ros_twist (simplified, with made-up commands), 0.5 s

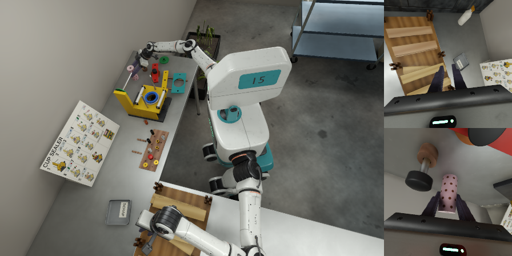R 589 -680 64, 76 8 -65, -10 100 0, 48. L 484 379 307, 51 0 -86, 75 -50 44, 25. Base. Camera 231 449 1209, 1 -46 -89, -98 16 -9

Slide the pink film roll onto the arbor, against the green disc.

right_twist: {linear: {x: -0.004, y: 0.007, z: 0.048}, angular: {x: -0.09, y: 0.07, z: 0.02}}
right_gripper: {position: 0.042}
left_twist: {linear: {x: 0.000, y: 0.000, z: 0.000}, angular: {x: 0.00, y: 0.00, z: 0.00}}
left_gripper: {position: 0.025}
cmd_vel: {linear: {x: 0.000, y: 0.000}, angular: {z: 0.000}}
